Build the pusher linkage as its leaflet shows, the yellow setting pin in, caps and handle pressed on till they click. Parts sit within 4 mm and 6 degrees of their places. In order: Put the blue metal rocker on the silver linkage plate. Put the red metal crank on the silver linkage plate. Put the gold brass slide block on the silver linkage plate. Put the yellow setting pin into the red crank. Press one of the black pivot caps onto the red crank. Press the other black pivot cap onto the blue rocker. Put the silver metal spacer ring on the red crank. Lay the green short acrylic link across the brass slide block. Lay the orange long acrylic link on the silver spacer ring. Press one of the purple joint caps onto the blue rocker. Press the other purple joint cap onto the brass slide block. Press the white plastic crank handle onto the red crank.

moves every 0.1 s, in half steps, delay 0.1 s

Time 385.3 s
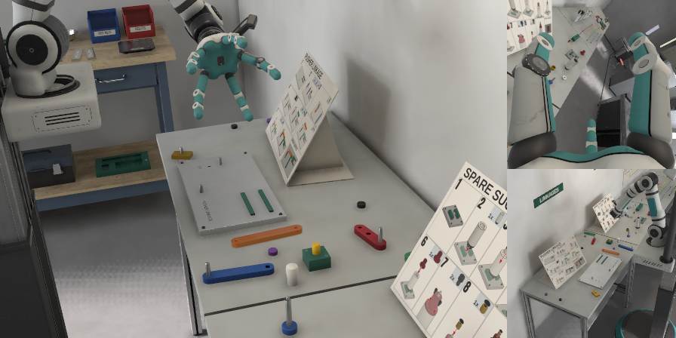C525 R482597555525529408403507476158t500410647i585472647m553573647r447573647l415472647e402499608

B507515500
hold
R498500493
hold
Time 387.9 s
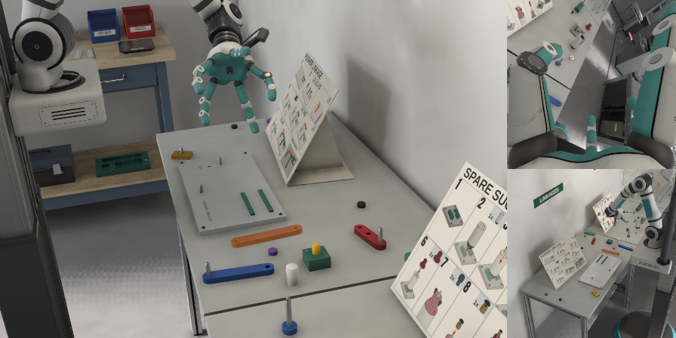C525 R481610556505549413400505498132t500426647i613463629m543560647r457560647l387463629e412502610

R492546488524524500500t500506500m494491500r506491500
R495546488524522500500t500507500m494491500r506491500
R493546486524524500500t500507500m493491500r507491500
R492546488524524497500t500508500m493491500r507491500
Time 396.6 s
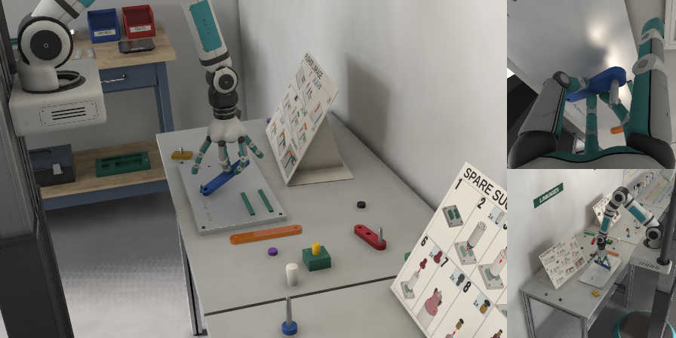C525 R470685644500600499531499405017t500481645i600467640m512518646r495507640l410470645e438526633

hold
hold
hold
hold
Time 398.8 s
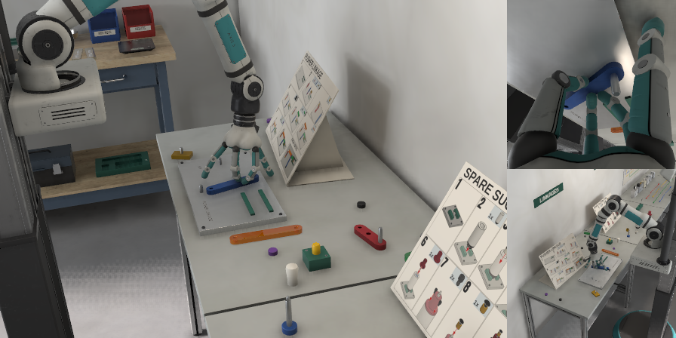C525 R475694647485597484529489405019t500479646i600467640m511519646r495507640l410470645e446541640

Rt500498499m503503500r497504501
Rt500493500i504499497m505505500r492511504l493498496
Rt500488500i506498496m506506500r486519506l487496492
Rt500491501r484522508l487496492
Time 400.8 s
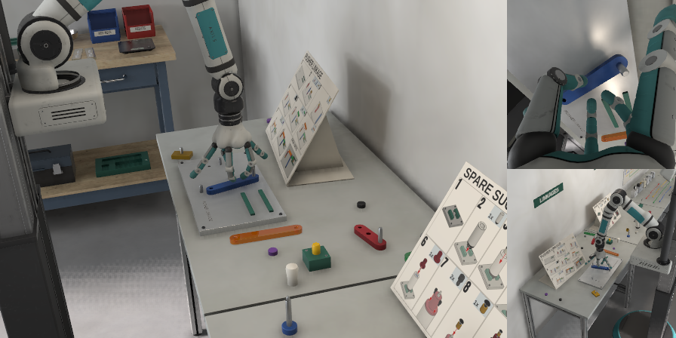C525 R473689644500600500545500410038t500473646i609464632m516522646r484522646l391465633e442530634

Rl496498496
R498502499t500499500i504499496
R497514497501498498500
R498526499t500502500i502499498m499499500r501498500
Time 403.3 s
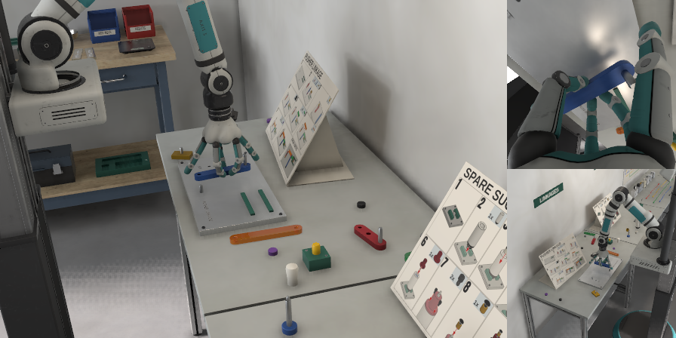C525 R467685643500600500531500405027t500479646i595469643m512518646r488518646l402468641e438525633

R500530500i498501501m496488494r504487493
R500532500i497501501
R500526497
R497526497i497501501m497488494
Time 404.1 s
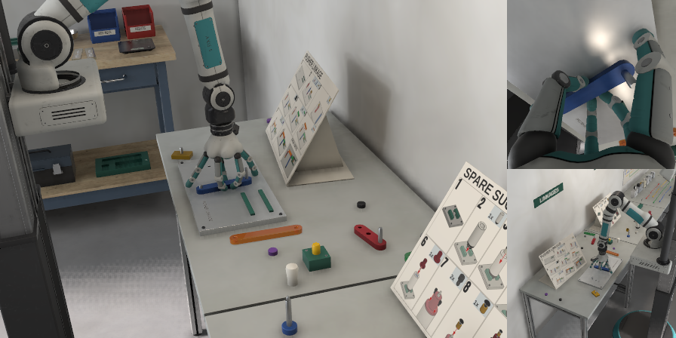C525 R467696643500600500531500405026t500479646i590471645m512517646r488517646l401468641e444534635

hold
R498502499t500511495m495492496r505492496
R498500499500502500500t500504499m499497499r502497499
R500498497t500499500m501500500r499500500
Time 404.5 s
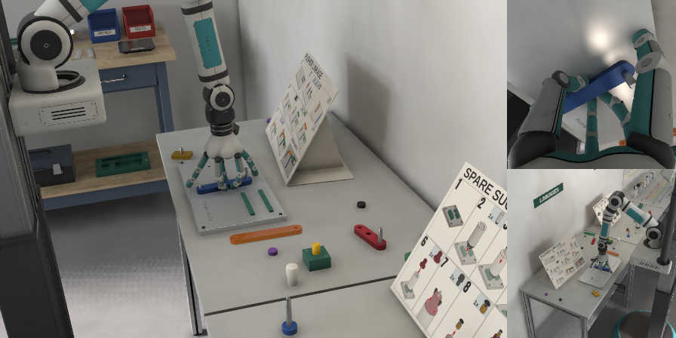C525 R467696643500600500531500405026t500479646i590471645m511518646r488518646l401468641e444534635

R500498497500500500500t500499500m501500500
Rt500499499r499500499
R498498499t500499500m502500500
R498494499t500497500m503502500r498502500
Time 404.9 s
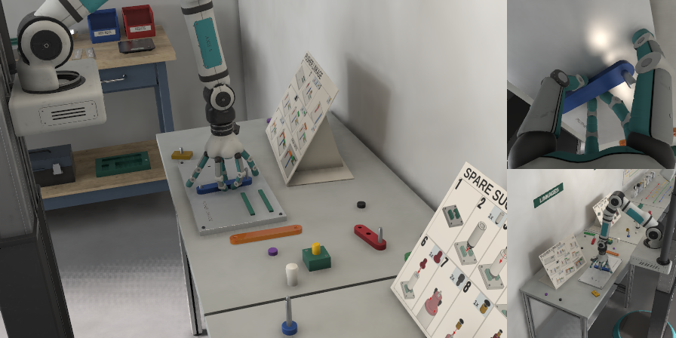C525 R467696643500600500530500405030t500477646i590471645m512519646r487519646l401468641e444534635

R498476499t500496500m504503499r497503500
R497454497
R497428497i510497495m501502500l494498496
R498410499i516495491m501501501l491497493
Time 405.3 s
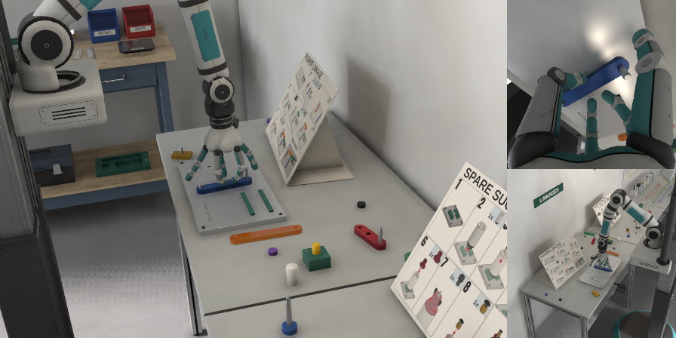C525 R467687643500600500530500405038t500473646i592470644m516522645r485522646l400468640e439526633

R500402497i515495490l493498494
R500400497i511496492r499501500l496499497
R500402497i509497493l496499497
R498408499t500499500
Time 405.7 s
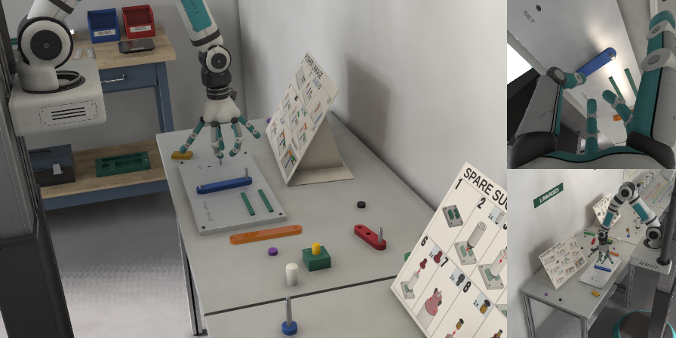C525 R467665643501600500530500405039t500473646i609464633m516522646r484523646l395466636e424511628

R497426497i503499497l496498497
R500446497i503499497l496498496
R500470497l496498496
Rl495499496
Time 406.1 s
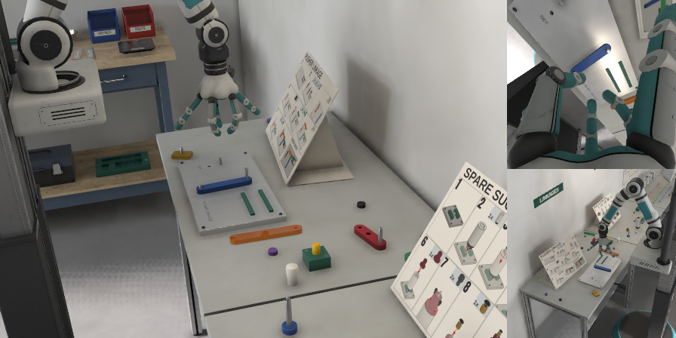C525 R467654643500600500530500405040t500472646i611464631m516522646r484523646l390464632e415505625

hold
hold
R498502499
R497512497e500514500
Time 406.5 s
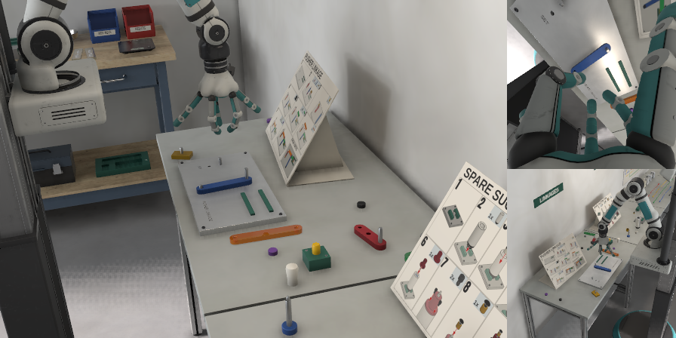C525 R467654643500600500530500405040t500472646i612464630m516522646r484523646l388464630e415505625

R497528497e498530499
R498540496e500542500
R500550497e507548501
R500550497e506548502
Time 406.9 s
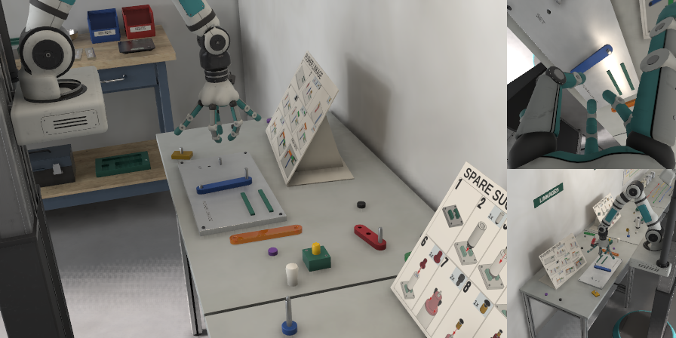C525 R467662643500600500530500405040t500472646i612464630m516522646r484523646l388464630e416513625

R498546499e503546500
R497542497e502544501
R497540497e500542500
R498540499e500542500
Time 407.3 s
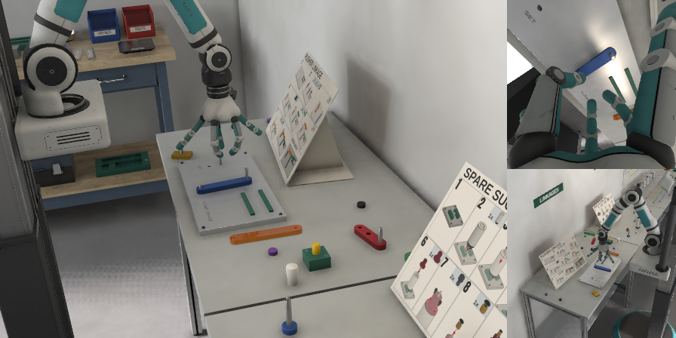C525 R467672643500600500530500405040t500472646i612464630m516522646r484523646l388464630e416523625

R498538499e498542499
R500540497e498542499
R498536496e497542497
R497528497e490536496
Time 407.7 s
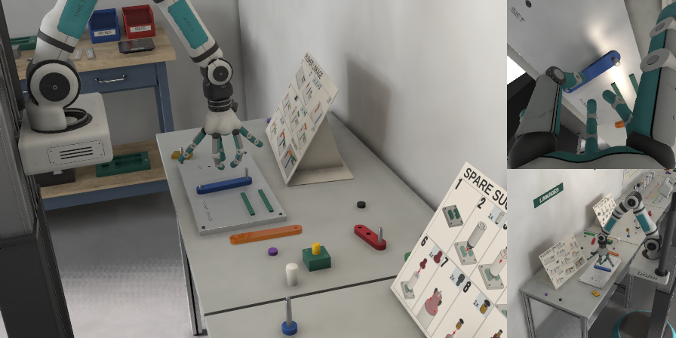C525 R467681643500600500530500405040t500472646i612464630m516522646r484523646l388464630e416532625

R498512499
hold
hold
hold
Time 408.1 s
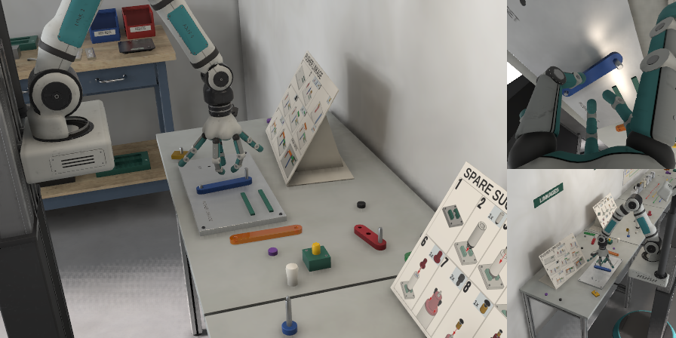C525 R467683643500600500530500405040t500472646i612464630m516522646r484523646l388464630e415534625

hold
R510490485500492500500
R525480474500484500500
R544484459500474500500
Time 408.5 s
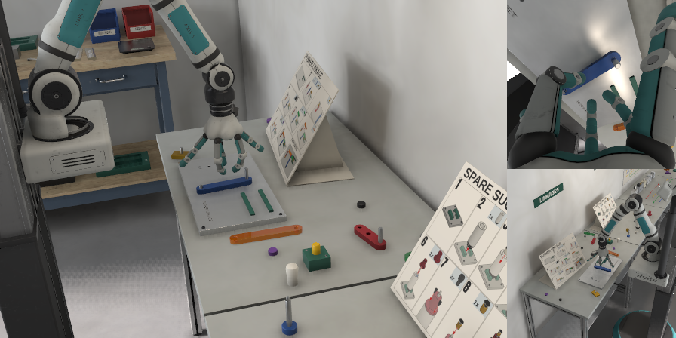C525 R470681641500600500536500407040t500472646i612464630m516522646r484523646l388464630e415534623

R558494447500466500500
R566500441500462500500
R567500442500462500500
R567498442500462500500
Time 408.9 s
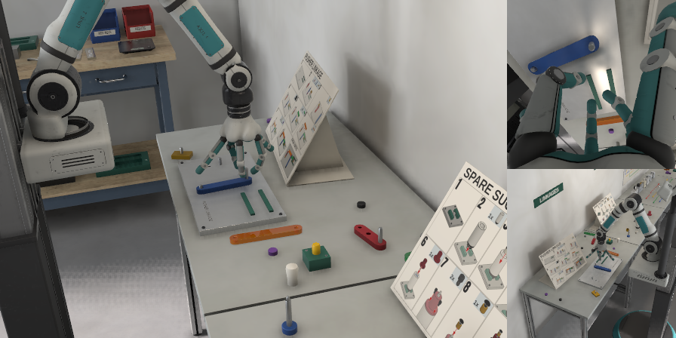C525 R483680630500600500559500420040t500472646i612464630m516522646r484523646l388464630e422537619

R564498442500462500500t500499500m501501500
R563498441500462497500
R564498442500462497500
R564498442498462499500
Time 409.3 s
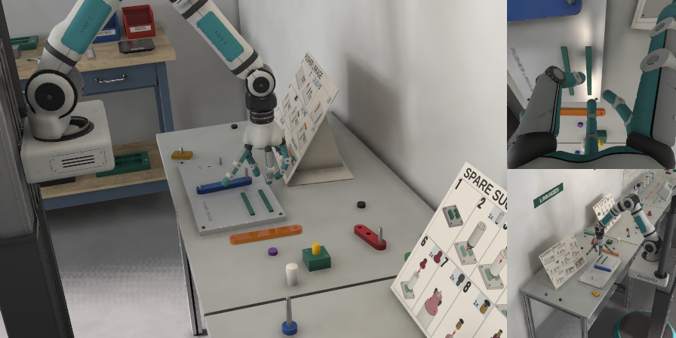C525 R498680617500600500580500440041t500471646i612464630m517523646r484523646l388464630e429542613

R567500442498462499500
R566500443500462500500
R564498442500462500500
R564498442498462499500
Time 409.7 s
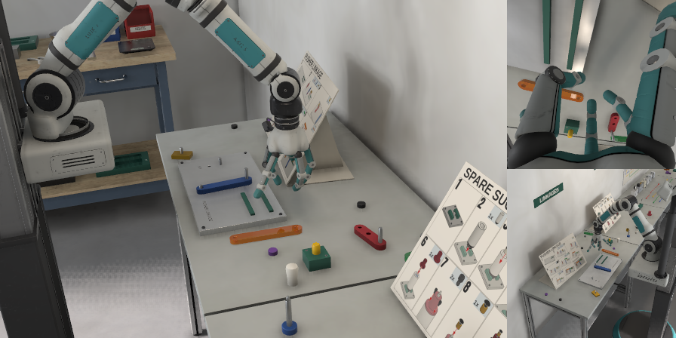C525 R512680605499600500594501465042t500471646i612464630m517523646r484523646l388464630e437549608

R564498442498462499500
R566498443500462497500
R566498443501462498500
R563500444500462500500
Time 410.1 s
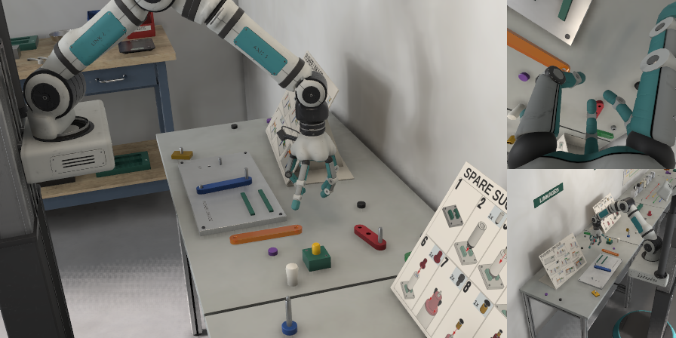C525 R527680593500600501600500493042t500471646i612464630m517523646r484523646l388464630e444558602

R563500444498460499500
R564498442498460499500
R566498443500462497500
R566504443500462497500
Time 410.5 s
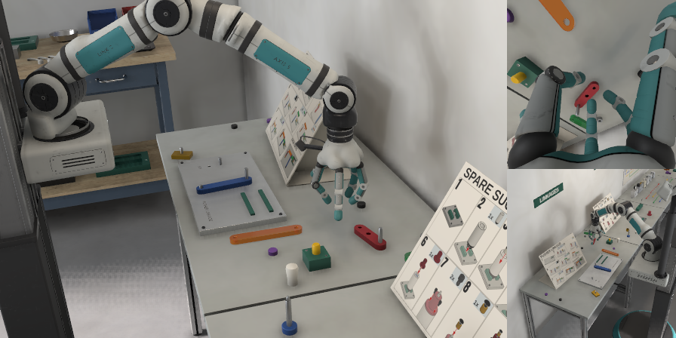C525 R541680581500600500598500522042t500471646i612464630m517523646r484523646l388464630e451571596

R563506446498464499500
R551514454498470499500
R538518466498478499500
R520512483500488497500
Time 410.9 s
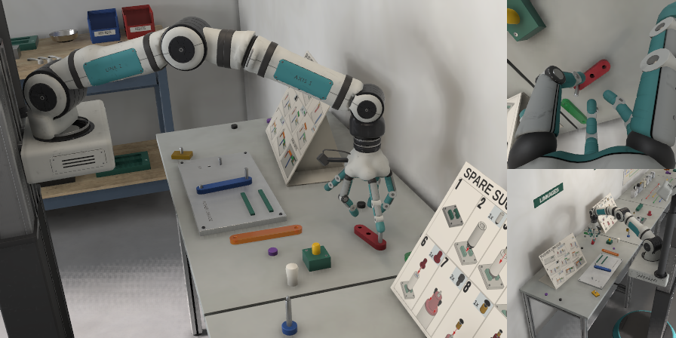C525 R553683571500600500590500543042t500471646i612464630m517523646r484523646l388464630e458590592

R505502494
hold
R497496500500500500500
R499498502
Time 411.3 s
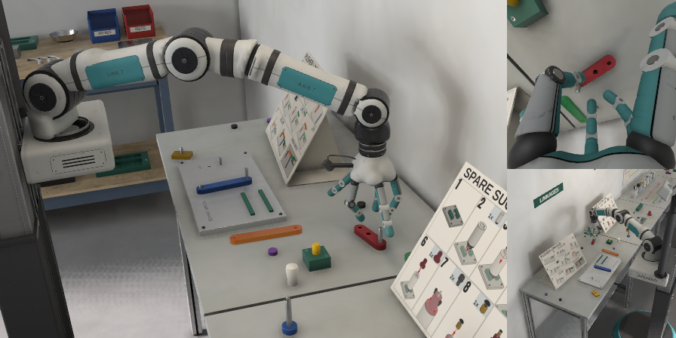C525 R554684570500600500589500545042t500471646i612464630m517523646r484523646l388464630e458591591

hold
hold
hold
R496496502
R495496503
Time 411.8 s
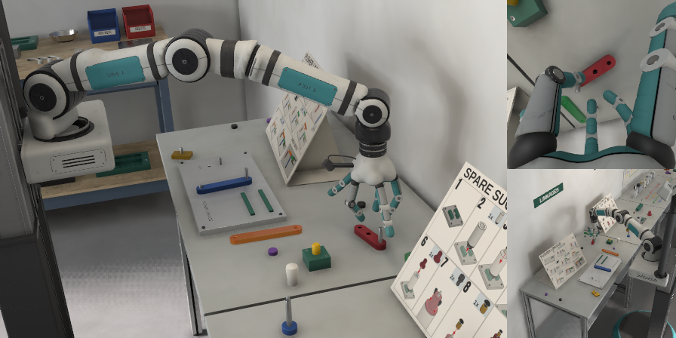C525 R554684570500600500589500545042t500471646i612464630m517523646r484523646l388464630e458591591

hold
hold
hold
R499518502
R500540503
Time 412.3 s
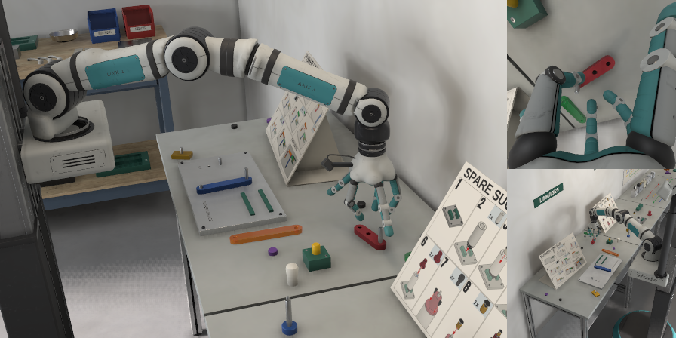C525 R553684571500600500589500545042t500471646i612464630m517523646r484523646l388464630e458592592

R500556503
R499556502t500501500i501500499m499499500r500499500
R497548500t500505500m497496500r502497500
R497532500t500508500m495493500r504494500
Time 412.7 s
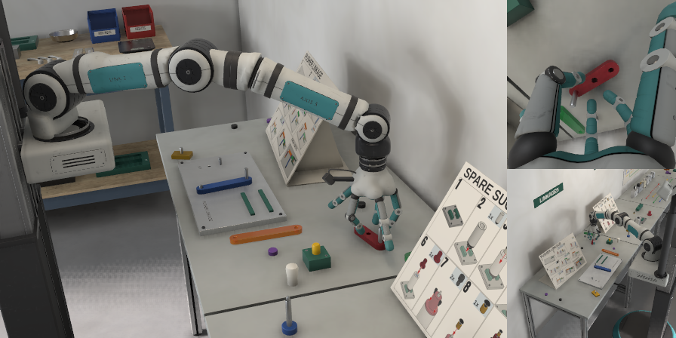C525 R554696571500600500589500545041t500471646i611464631m517523646r484523646l388464630e460600591

R497514500t500510500m494492500r506492500
Rt500503499m498497499r502498499l499499499
Rt500506496i499500500m497495496r503496497l502500501
Rt500511493i497501503m495492494r505492495l505501504
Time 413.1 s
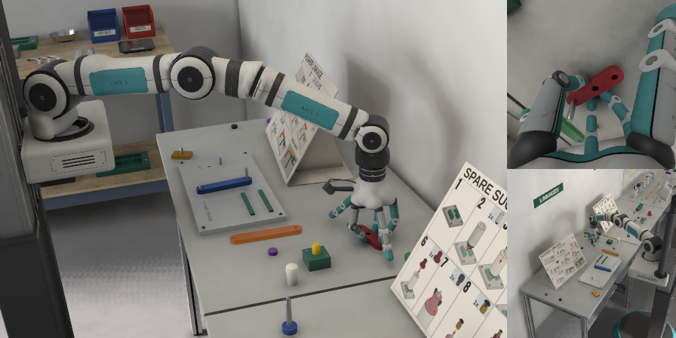C525 R554699571500600500589500545029t500477647i610464632m513518647r487519647l388464630e460602591

R499498502t500512493i494502505m495491494r505492495l506502505
Rt500512494i495502504m494491495r505491495l506502505
Ri495502504m495491495l506502505
R497492500i495501504r504491496l506502505
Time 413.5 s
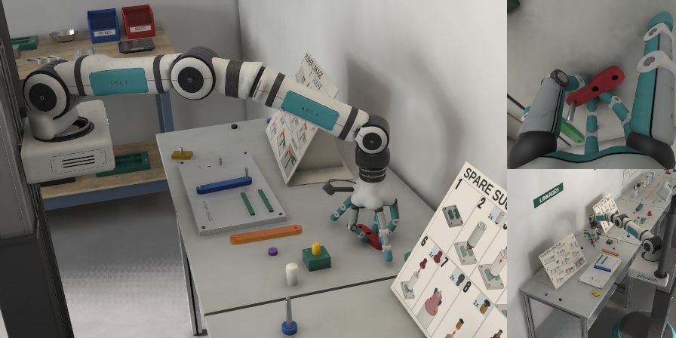C525 R554699571500600500589500545027t500479645i604466637m512518645r488518645l395466636e460602591

R496470502i496501503l506502504
R492444506500498500500
R480422523500492500500
R464416541500486500500t500512494m496490496l504502503
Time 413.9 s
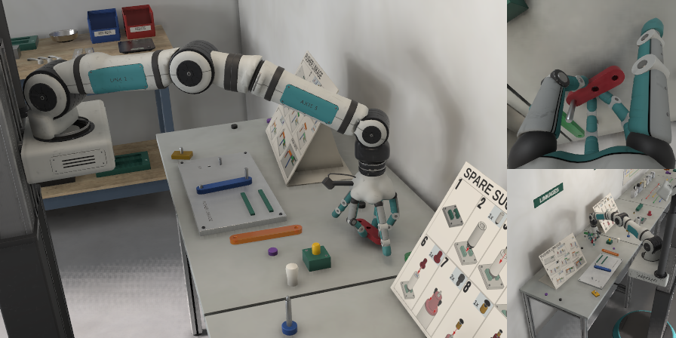C525 R553692572500600500589500546027t500478645i600468640m512518645r488517645l402468641e458591592

R447434563500480500500l505502503
R433462579499474502500
R428482588499470502500r503491496l501500501
R428492588500470500500m497490495l502500501
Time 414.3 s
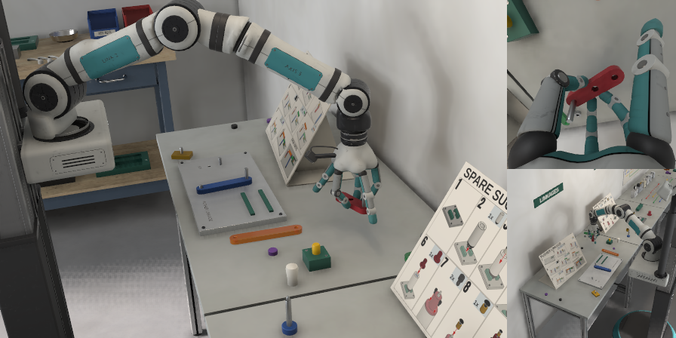C525 R541681586500600500580500560026t500478646i599468640m512517646r488517645l406470644e450568600

R426498587502470501500l501500500
R426498587502470501500l498499498
R428496588500470500500l499500499
R428496588500470500500l502501501
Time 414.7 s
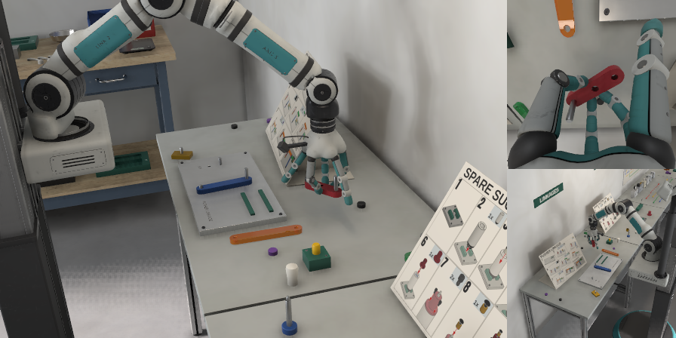C525 R526680605501600500564500577026t500478646i599468640m512517646r488517645l406469643e442555609

R428498585500470503500
R428498585500470503500
R428498585502470501500
R426496587502472501500
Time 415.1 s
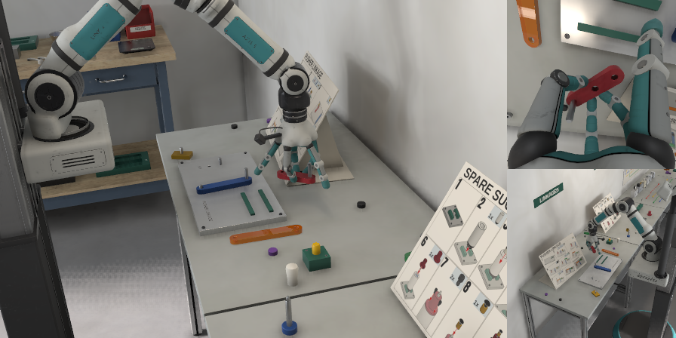C525 R511680624500600499545500589026t500478646i599468640m512517646r488517645l408470644e435548618

R428496585502472501500
R428498585500470500500
R428498585500470500500m498490496r502490496l502500500
R428498585502470501500
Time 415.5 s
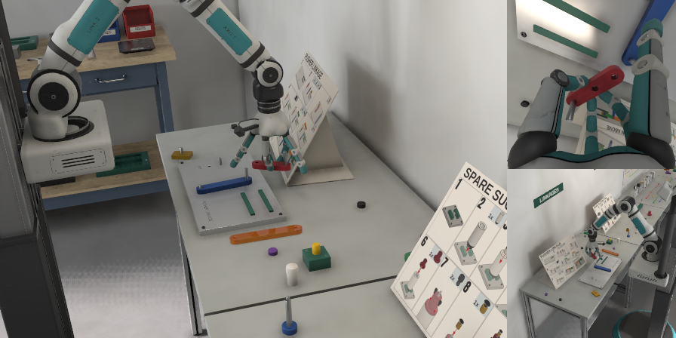C525 R495680643501600499525501597026t500478646i599468640m512517646r488517645l409470644e427542626

R428498585502470501500
R428498585502470501500
R428498585502470501500
R429500584502470501500
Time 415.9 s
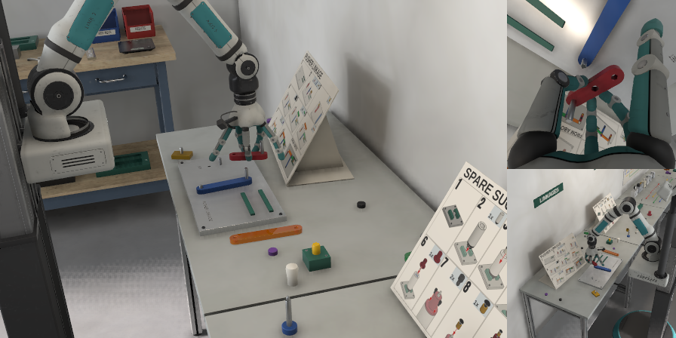C525 R480680662501600500503500600026t500478646i599468640m512517646r488517645l411471645e419539634

R429502584502470501500
R433508579502472501500
R449516561502478501500
R466522539503486500500
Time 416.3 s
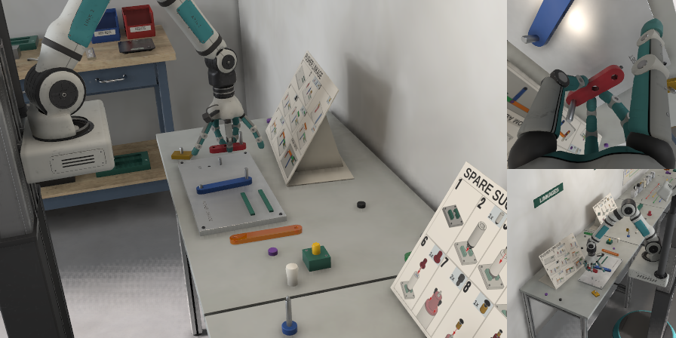C525 R465682679500600499482501598026t500478646i599468640m512517646r488517646l411471644e415540642

R483514517501494498500
R493504505500498500500
hold
hold
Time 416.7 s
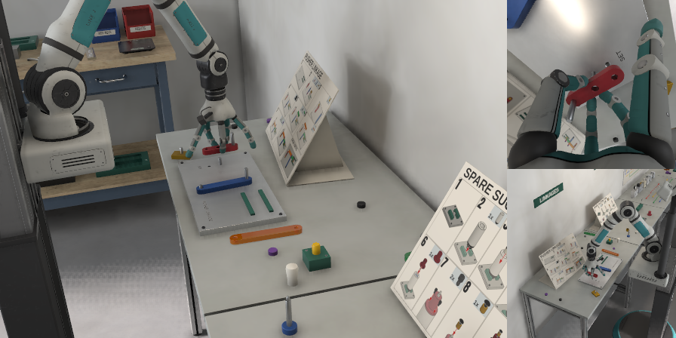C525 R462685683500600499477501597026t500478646i599468640m512517646r488517646l411471644e415541644

hold
hold
R501496496
hold
Rt500513493m499489495r501490495l500501501
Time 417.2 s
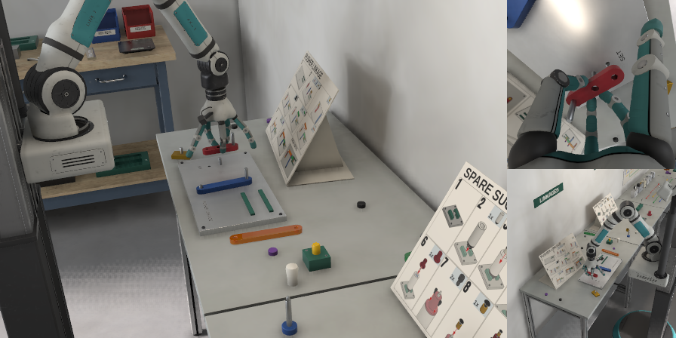C525 R462685683500600500477500597026t500478646i599468640m512517646r488517646l411471644e415541644

R498498496
hold
hold
R498514499
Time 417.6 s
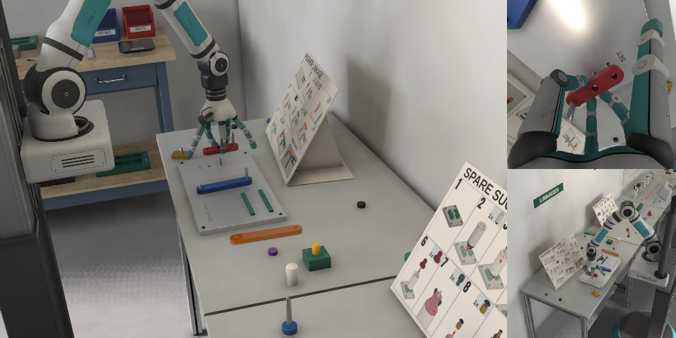C525 R462685683500600500477500597026t500478646i599468640m513516646r488516645l410471645e415541644

R500530500
R500534500
R498528499
R497528497
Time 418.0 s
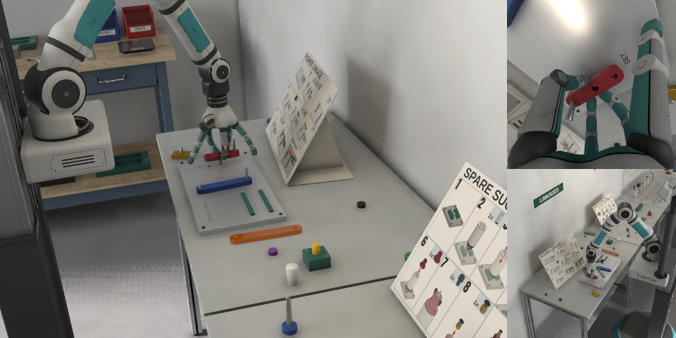C525 R462692683500600500477500597026t500477646i599468640m513516645r488516645l411471645e418544647

R498528496
R498518496m499491496r500491497
hold
hold
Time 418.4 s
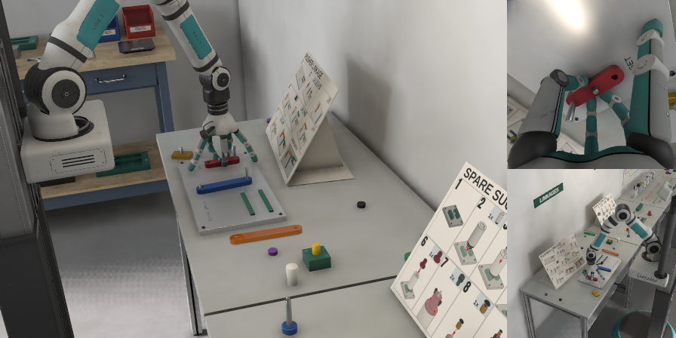C525 R462696683500600500477500597027t500478646i599468640m513516646r488517645l411471645e420547649

R498498499t500510495m499493497r501493497
R498496499t500503499m500497499r500497499
Rt500499500m501500500r500501500
Rm501500500
Rm501501500r499501500
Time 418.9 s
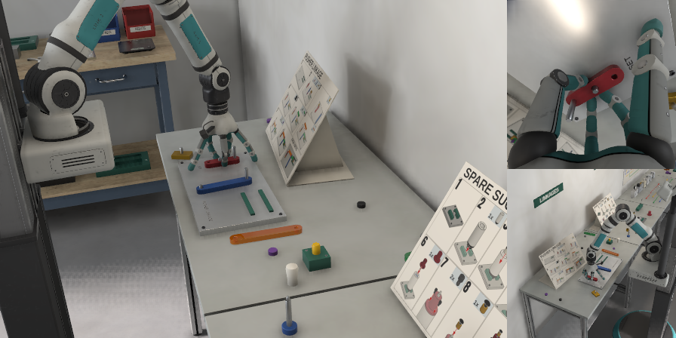C525 R462696683500600500477500597029t500476646i599468640m513517646r488518646l411471645e420546649

Rt500500499
Rt500498500m502502500r497502500
R500490497r498502500
R500470497t500498500
R493450499t500502501i513496489m498499501r501499501l477492484
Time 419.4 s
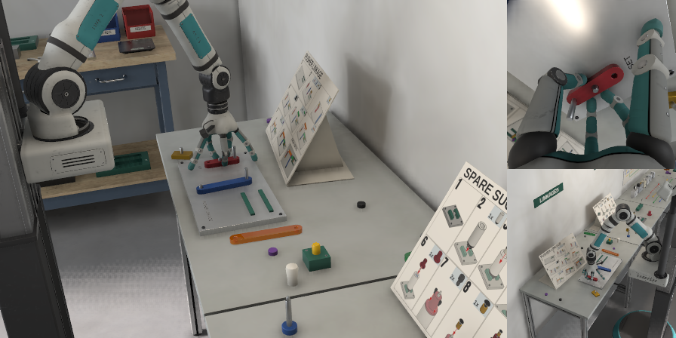C525 R462693683500600500477500597034t500474646i599468640m515519646r486520646l411471645e419545648

R479434503500494500500t500504501m497498501r501498501
R458434511500486500500m497497501r502497501
R433458521500478500500t500505500m497497500r503496500
R414482528500470500500t500503499m498497499r501498499
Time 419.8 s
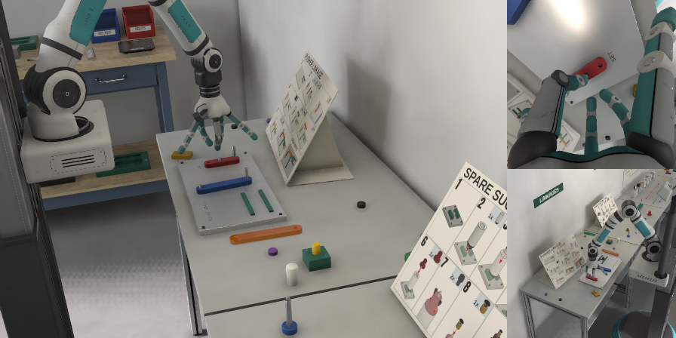C525 R454681686501600500468500595027t500478647i609465633m512517647r487518647l388464630e409537644

R408494531502468501500t500501500r501499500
R412498537502468501500t500502499m499498499r501499499
R417500546500468500500t500507497i502499498m497495497r503495498l502501502
R430504558500470500500t500501500i504499496m500500501r501499500l499500499
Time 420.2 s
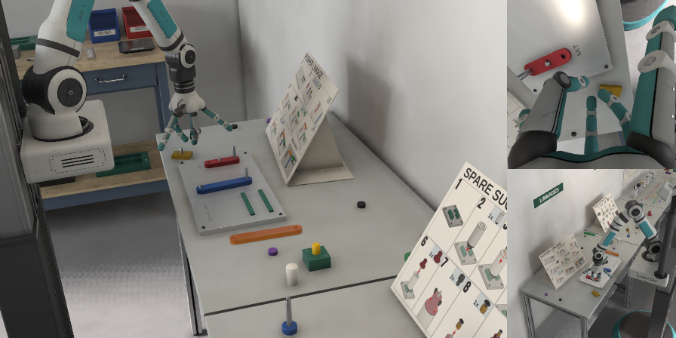C525 R435681695501600500446501584020t500482646i609465633m510514646r489515646l388464630e400535647

R455512570500472503500t500502499i503499497m499498499r501498499l501500500
R477524565500476503500t500497502i504499496m502502502r499501502l499499499
R491534540502486501500i503499498r499501501
R497534516502494501500m501502501
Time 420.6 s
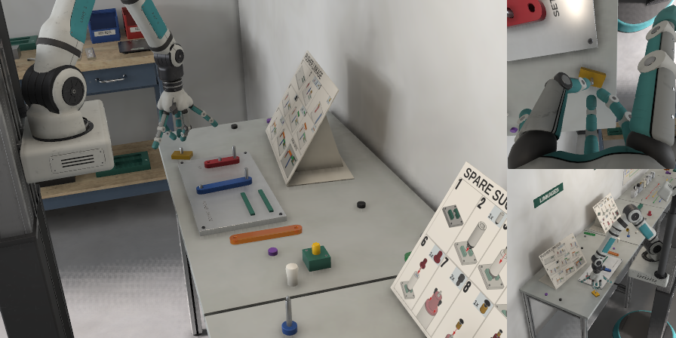C525 R429686707500600499433501574021t500482646i610464632m511514647r489515647l387463629e399540656

R499518502i503499497
hold
hold
hold
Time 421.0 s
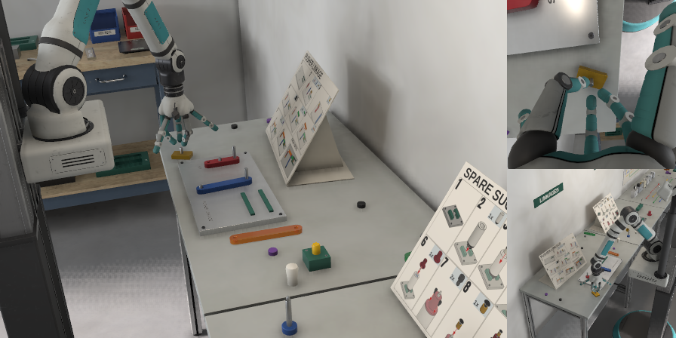C525 R429688708500600500432500574022t500481647i612464629m511515647r489515646l387463629e400541658

R498514499501500498500
R500530500t500502500m499498500r501499500
R498534499t500505500m497496500r503496500
R500526497t500506500m497496500
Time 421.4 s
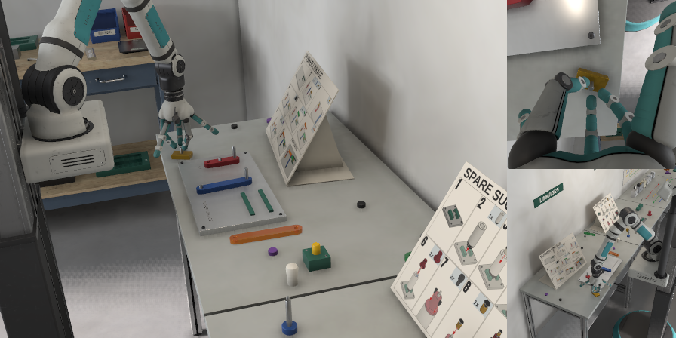C525 R429694708500600500432500574019t500483647i613464629m510514647r489514647l387463629e402544661

R500514497t500506500m497495500r503496500
Rt500506500m497495500r503496500
Rt500506500m497495500r503496500
Rt500501499m496495499r503496499
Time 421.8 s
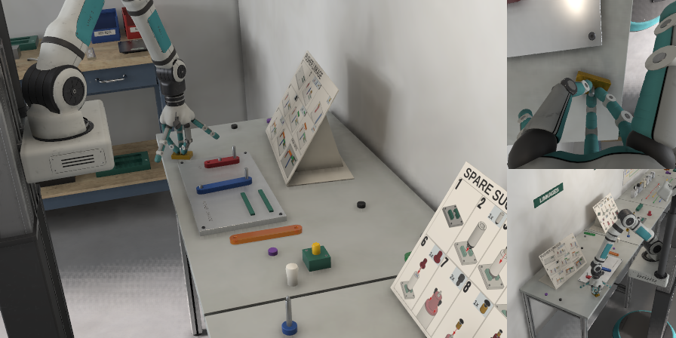C525 R429695708500600500432500574008t500489648i613464629m507510648r493510647l387463629e403545662

Rt500502498m498498498r502498499
Rt500511494i498501502m494492494r505493495l501501501
Rt500519489i494502505m491487490r509488491l504502504
Rt500524484m488483486r512484487l506502505
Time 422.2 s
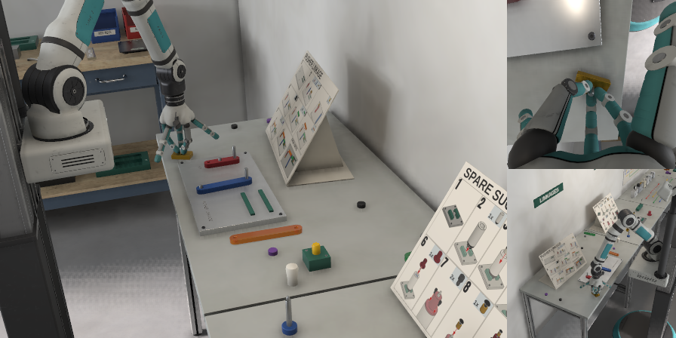C525 R429696708500600500432500574005t500490647i611464631m506509647r493509647l389464631e403545662

R498494496i494502505l506502505
R498474496t500522485i494502505l506502505
R502448491500504500500i494502505l506502505
R515430474500510500500i494502504l506502505
